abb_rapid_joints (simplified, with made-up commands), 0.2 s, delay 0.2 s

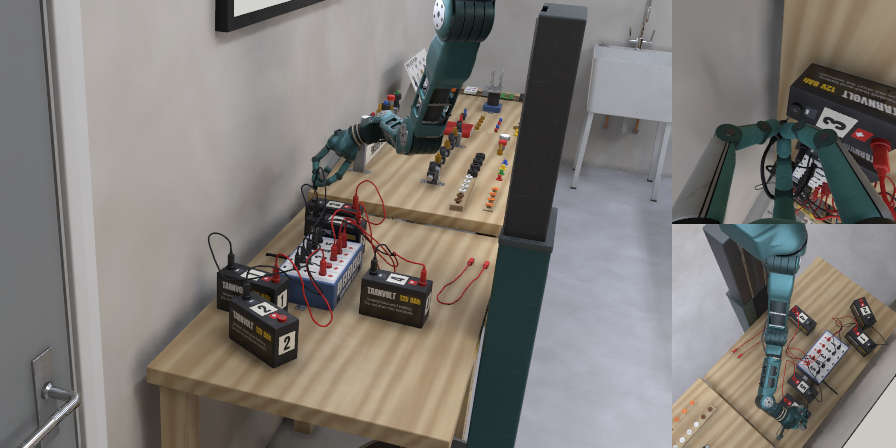R joints 59 22 65 61 -63 135, 457 -300 151, 42 38 -82, -88 39 -27, 4, tips 0 -14 151, 3 2 151, -12 7 151. Torso joints 840. Base. Camera -135 1632 888, 25 -89 -39, -95 -29 6
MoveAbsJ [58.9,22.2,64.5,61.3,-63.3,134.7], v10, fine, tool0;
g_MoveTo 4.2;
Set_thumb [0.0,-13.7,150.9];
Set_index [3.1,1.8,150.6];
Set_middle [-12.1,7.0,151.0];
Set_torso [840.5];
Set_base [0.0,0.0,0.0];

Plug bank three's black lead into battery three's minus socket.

MoveAbsJ [58.8,21.9,64.4,61.5,-62.9,134.0], v10, fine, tool0;
g_MoveTo 0.0;
Set_thumb [-1.0,-4.7,146.9];
Set_index [3.1,0.8,150.6];
Set_middle [-4.1,-4.0,145.0];
